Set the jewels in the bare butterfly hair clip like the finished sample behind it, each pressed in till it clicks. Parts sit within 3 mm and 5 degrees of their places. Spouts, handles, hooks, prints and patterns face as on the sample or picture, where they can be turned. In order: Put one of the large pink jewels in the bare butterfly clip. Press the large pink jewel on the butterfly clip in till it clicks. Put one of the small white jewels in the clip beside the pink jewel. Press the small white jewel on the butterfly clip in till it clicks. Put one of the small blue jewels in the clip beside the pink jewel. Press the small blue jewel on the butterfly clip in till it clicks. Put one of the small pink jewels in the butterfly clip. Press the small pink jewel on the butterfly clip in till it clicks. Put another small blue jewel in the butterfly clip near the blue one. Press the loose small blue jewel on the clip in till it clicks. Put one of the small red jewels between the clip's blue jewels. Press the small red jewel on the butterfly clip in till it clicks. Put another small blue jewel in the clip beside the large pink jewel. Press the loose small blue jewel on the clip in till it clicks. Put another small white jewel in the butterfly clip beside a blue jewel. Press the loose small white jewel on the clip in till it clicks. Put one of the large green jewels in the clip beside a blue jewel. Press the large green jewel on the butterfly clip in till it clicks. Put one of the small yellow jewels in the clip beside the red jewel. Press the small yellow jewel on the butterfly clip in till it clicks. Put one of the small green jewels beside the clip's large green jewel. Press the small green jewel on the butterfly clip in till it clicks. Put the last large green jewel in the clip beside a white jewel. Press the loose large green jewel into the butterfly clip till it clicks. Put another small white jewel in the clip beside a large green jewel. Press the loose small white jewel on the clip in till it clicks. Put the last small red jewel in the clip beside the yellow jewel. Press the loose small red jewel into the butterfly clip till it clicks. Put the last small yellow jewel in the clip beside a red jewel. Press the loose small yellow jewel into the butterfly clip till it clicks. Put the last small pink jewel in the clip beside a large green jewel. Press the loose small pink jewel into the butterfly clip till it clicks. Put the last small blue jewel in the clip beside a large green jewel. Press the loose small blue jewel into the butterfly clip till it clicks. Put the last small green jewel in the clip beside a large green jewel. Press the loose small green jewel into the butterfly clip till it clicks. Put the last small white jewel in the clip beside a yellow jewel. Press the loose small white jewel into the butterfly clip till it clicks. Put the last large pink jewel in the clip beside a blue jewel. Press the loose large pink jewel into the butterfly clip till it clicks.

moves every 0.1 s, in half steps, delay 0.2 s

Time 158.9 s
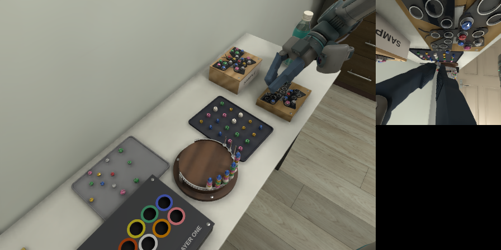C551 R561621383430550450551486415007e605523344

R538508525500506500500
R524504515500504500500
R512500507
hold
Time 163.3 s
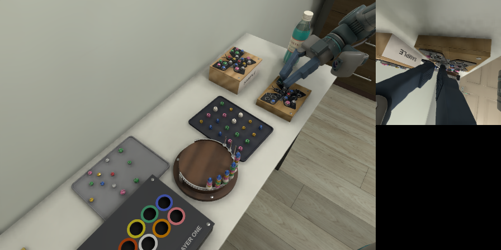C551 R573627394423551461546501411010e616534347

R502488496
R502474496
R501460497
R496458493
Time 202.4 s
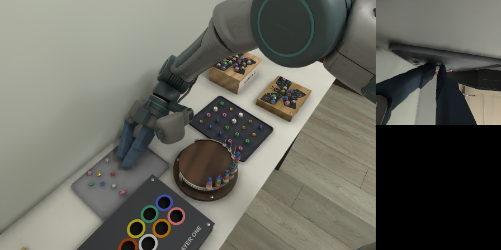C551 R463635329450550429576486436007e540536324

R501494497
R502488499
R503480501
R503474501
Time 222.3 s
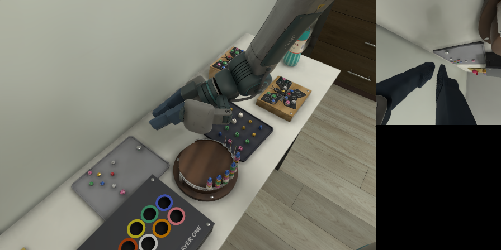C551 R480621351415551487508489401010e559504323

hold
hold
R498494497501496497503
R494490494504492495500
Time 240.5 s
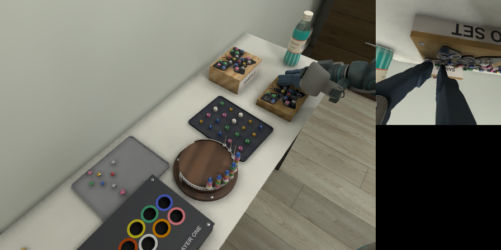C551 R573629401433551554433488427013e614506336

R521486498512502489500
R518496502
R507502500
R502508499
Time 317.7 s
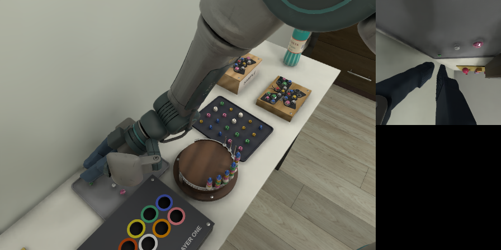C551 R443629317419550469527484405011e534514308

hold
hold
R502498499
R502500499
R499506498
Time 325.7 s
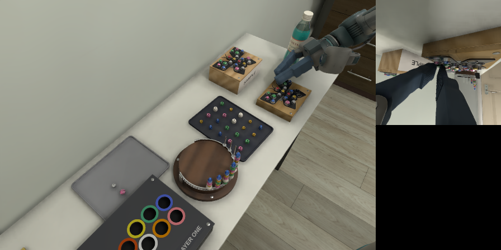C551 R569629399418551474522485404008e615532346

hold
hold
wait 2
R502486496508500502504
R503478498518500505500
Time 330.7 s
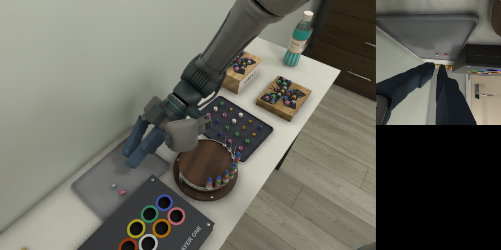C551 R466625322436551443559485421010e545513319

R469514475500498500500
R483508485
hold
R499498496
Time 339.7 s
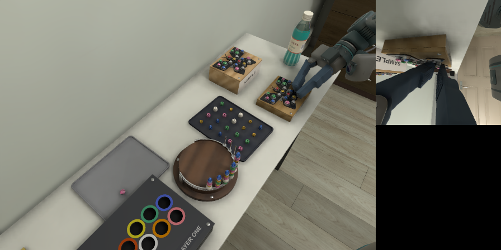C551 R581629384427551453545484412010e619531345

hold
R502488496511500505500
R503480498518500509500
R506478508521500510500
R507488517518500509500
R504496514512500507500
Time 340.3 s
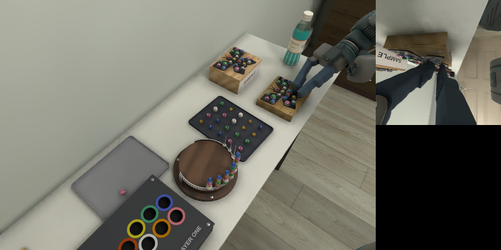C551 R582627384426551457546491411010e620527344

R503502505
R500504500
R501508497
R499512496
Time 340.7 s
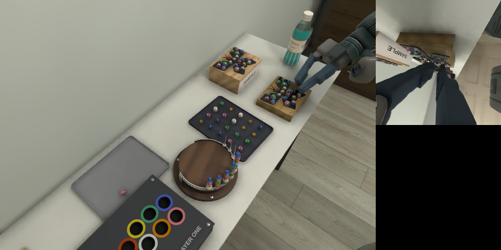C551 R582626386423551461546501411010e621527344

R498516494
hold
R498514494
hold
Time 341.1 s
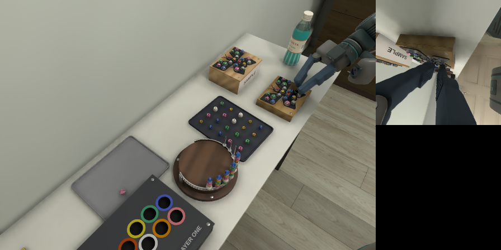C551 R582627387423551461546501411010e621528344

hold
R499502496501500497503
R499488496
R501474494
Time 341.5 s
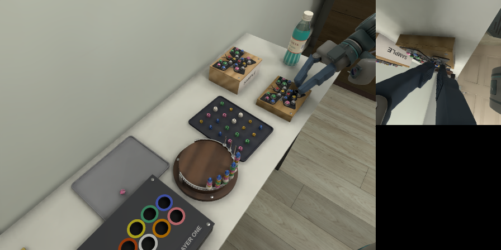C551 R582627387423551461546501411010e621529345

R499462496500498500500
R496458493
R483462489
R459472482500496500500
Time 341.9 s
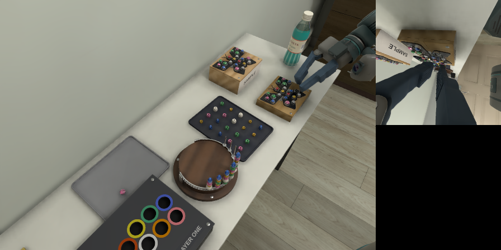C551 R582624386424551461546501411013e621525343

R433486472499494498500
R412494462497492499500
R406496457497492499500
R402496455497492499500
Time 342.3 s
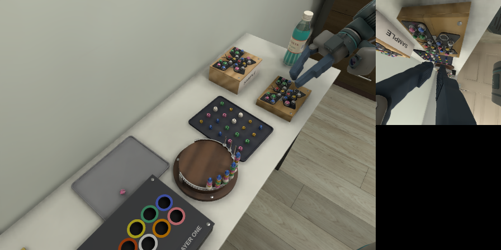C551 R574618383425551459548500412013e616519342

R402496455499492498500
R402496455499490498500
R405496455497490499500
R408498453497492499500
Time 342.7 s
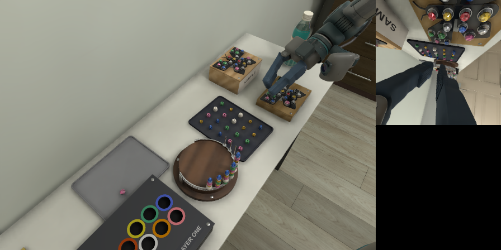C551 R554618374428551453553498415013e603514341

R410498452497492499500
R412496451500492500500
R413496452500492500500
R416496450497492499500
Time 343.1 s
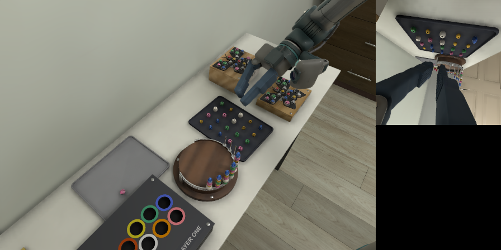C551 R537618366431551449558496419013e589512339

R418498449497492499500
R421498447499492498500
R421496447499492498500
R424496445497492499500
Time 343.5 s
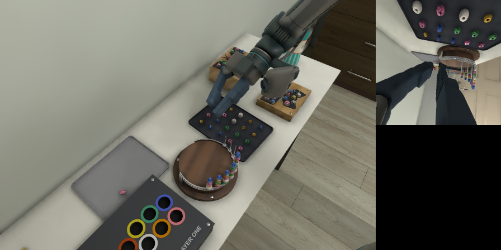C551 R516618355436551443564494423013e577511335

R427498445497492499500
R429498444499492498500
R431496443499490498500
R434496441498492501500
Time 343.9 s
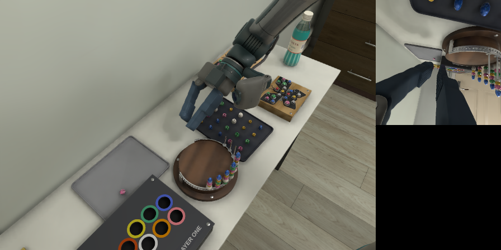C551 R502618345439551439568493427013e565511330

R437498441498492501500
R438502440499492498500
R438506440499492498500
R439516437499492498500
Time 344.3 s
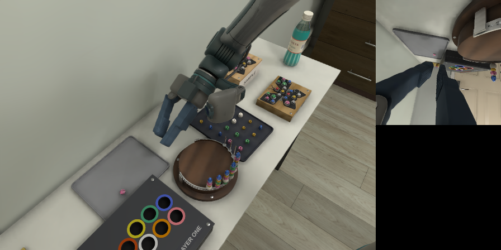C551 R488618334444551435572491431013e555511325

R442526438499492498500
R446532440497492499500
R452534446497492499500
R462530458
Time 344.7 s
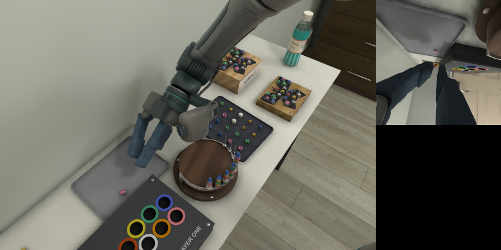C551 R473622320450551430577489437013e545515319

R472524468500496500500
R485514481
R492508491
hold
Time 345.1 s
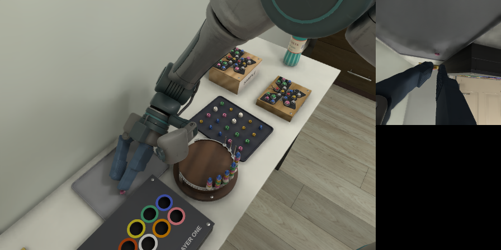C551 R465629311453551427579488440013e537521316

hold
hold
R498506494
R497514492
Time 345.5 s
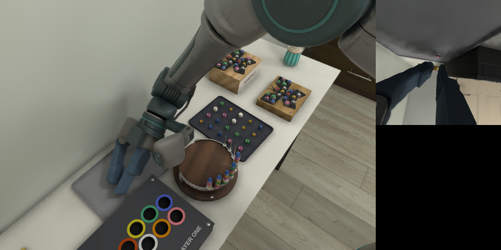C551 R463630310454550427580488441013e536523316

R497518492
R498514494
R501512494
R502508496
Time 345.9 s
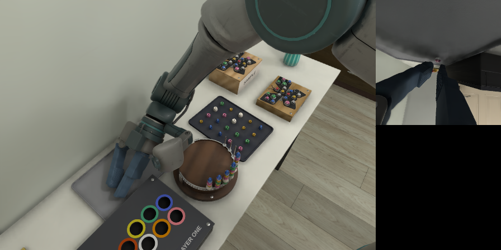C551 R463633309454550427580488441013e535525316

R502504499
hold
R499500498
R497500499
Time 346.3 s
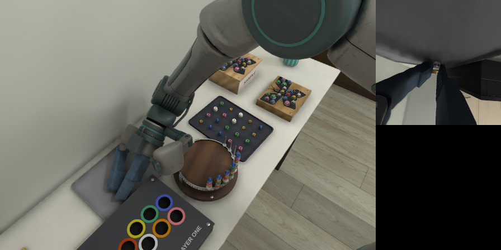C551 R463635308454550427580488441013e535527316

hold
hold
hold
R499500498503500501496
hold
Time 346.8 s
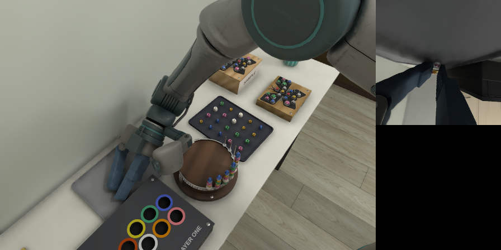C551 R463635309454550427580488441013e534527316

R500498500
hold
hold
hold
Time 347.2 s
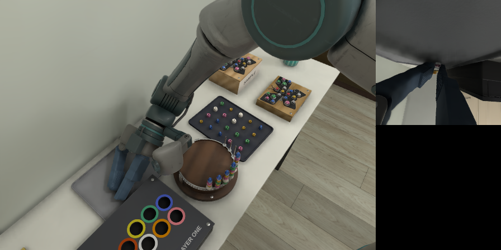C551 R462635309454551427580488441011e534527316

R501494497500500500500
R501488497
R503480498
R504474499
hold
R502492499
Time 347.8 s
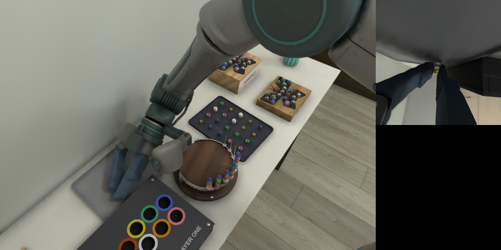C551 R462634309454551427580488441011e535525316

hold
hold
R510480508500504500500
R523464520500508500500
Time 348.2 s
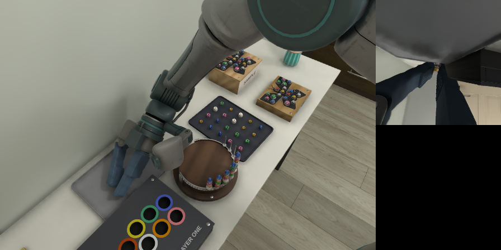C551 R463632309454551427580488441011e535524315

R542454542500512500500
R559456559500518500500
R569464571500522500500
R576476574500524500500
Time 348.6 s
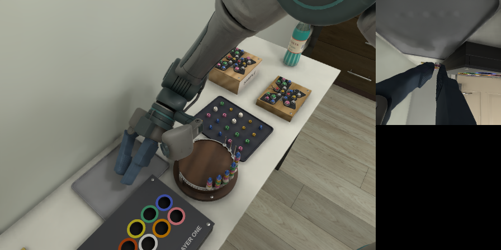C551 R469625315449551431576488436011e540518317

R576490574500524500500
R576496574500524500500
R577498571500524500500
R577498569502524499500
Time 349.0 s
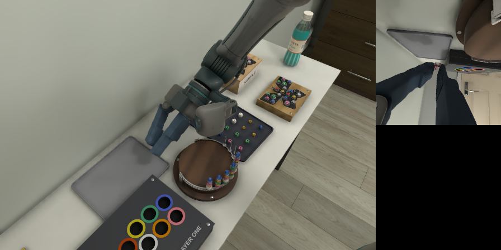C551 R484621331437550441563488423011e553511324

R578498566502524499500
R578498566500524500500
R579498565500524500500
R580498562500524500500
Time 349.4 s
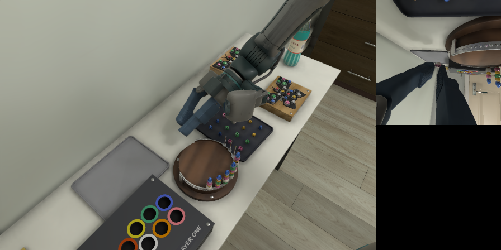C551 R498621344429551451550488414011e566508330

R579496558502524499500
R578498556502524499500
R579498553500524500500
R582498551499524498500
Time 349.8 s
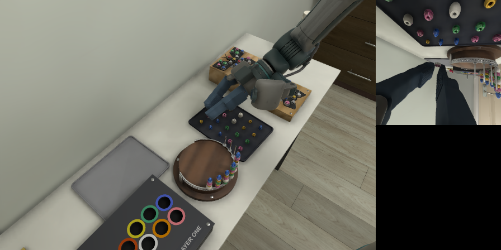C551 R515621358421550464535488407011e580507334

R583496548499524498500
R582496546502524499500
R582498544502524499500
R585498541500524500500
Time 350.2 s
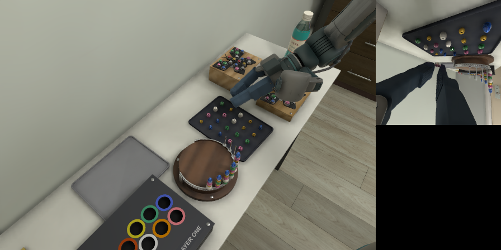C551 R531621369417551478518487402011e593506336

R586496539500524500500
R585498537500524500500
R584498535502524499500
R585498534500526500500
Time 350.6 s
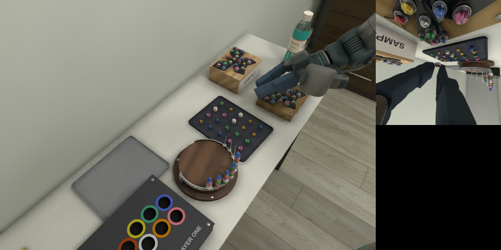C551 R551621379414551495499488401011e605506337

R584498533500526500500
R582502529500524500500
R570506525502520499500
R557510520502516499500
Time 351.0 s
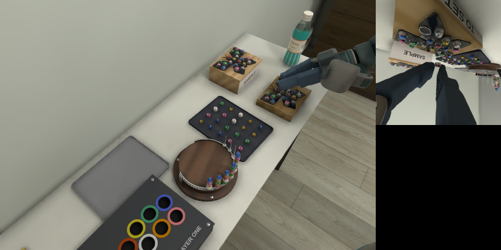C551 R567621386414550509483488402011e617505335

R539508512500510500500
R526504507500508500500
R511500502
R504498499
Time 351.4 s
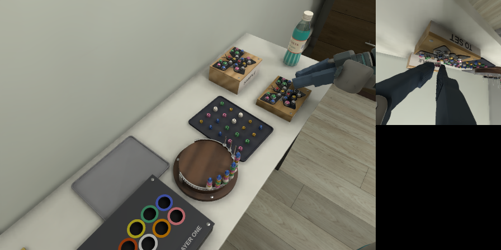C551 R580624391416550519471488405011e624507335

hold
hold
R501506497
R499516498
R499520498
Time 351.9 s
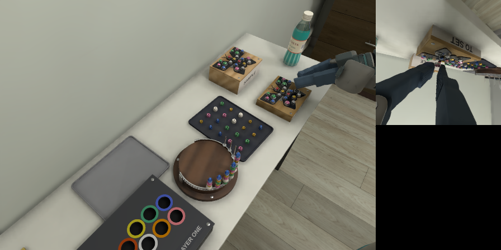C551 R580624391416551520470488405011e625507335

R501514497
R501508497
R502504499
hold
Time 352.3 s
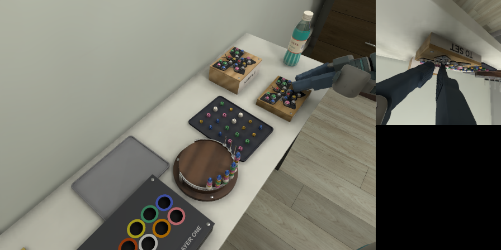C551 R580628391416551520470488405011e625510336

R501498497
hold
hold
R501498497500500500503
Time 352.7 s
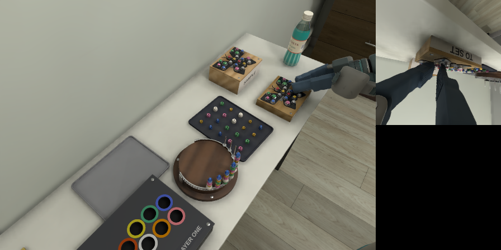C551 R580629391416551520470488405010e626511337

hold
hold
R502498499
hold
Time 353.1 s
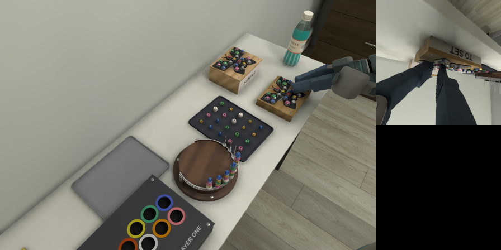C551 R580629391416551520470488405013e626511337

hold
hold
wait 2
R499488496508500497500
R502478496516500494500
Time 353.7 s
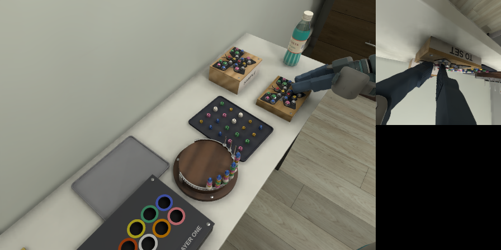C551 R580629391416551520470488405013e626511337

R511478502518500495500
R520486508516500494500
R516496509
R507500503
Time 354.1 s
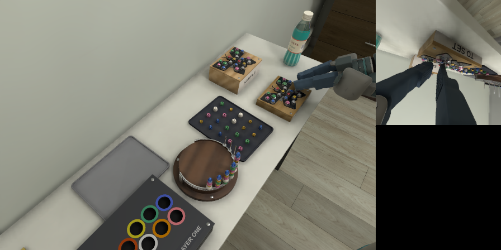C551 R582626392418551525470498405013e625507335

R499506498
R499508498
R499512498
R499516498
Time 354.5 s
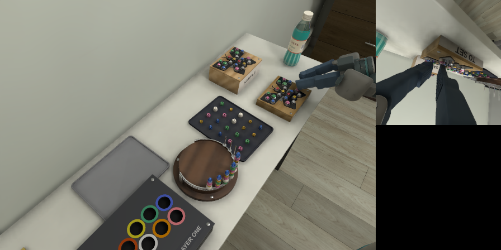C551 R583627393418552526470500405013e626508335

hold
R499514498
hold
R497514499501500497500
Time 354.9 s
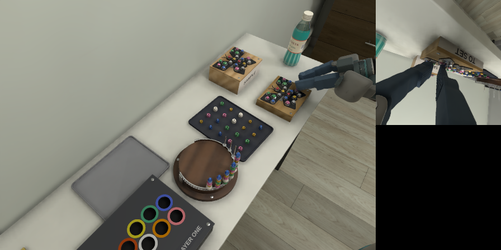C551 R583627393418551526470501405013e627509336

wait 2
R499502498499500498511
R502482499
R503442498501500497500
R506400494
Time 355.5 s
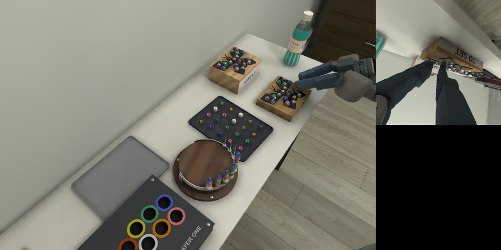C551 R583627393418550526470500405021e627509336

R519390489
R536408486
R551444483
R554476481
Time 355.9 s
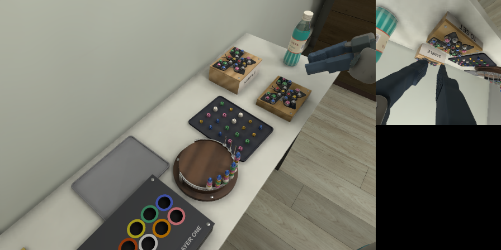C551 R586609392419552527470501405024e626496328

R545496484
R528498488
R513498494
hold
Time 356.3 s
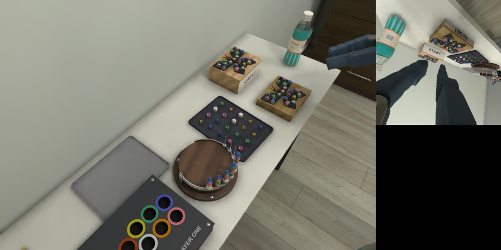C551 R595605389418551526470501405024e631492323

hold
hold
hold
hold
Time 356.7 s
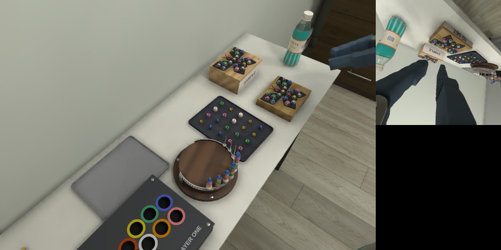C551 R596605388418551526470501405024e632492322

hold
hold
hold
hold
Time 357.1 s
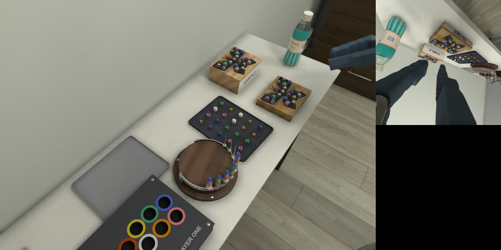C551 R596605388418551526470501405024e632492323

done
